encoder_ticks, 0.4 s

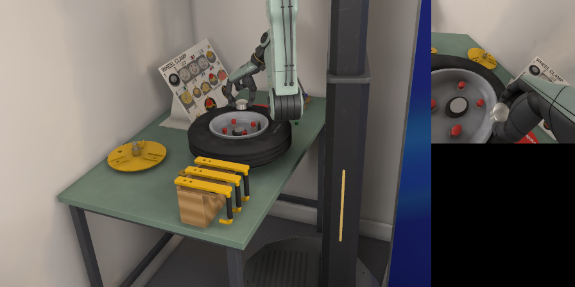R joints 77 -20 132 34 -96 -62, 252 -217 906, 0 -1 -100, 99 -12 0, 40, tips 20 25 149, 31 85 150, 8 84 150, -13 51 67. Torso joints 724. Base. Camera -68 1448 1647, 22 -85 -47, -97 -21 -8
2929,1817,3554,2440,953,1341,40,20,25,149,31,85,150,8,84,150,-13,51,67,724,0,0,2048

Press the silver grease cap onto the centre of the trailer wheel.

2878,1698,3608,2453,974,1268,25,21,44,145,30,75,148,8,75,147,-13,51,68,723,0,0,2048
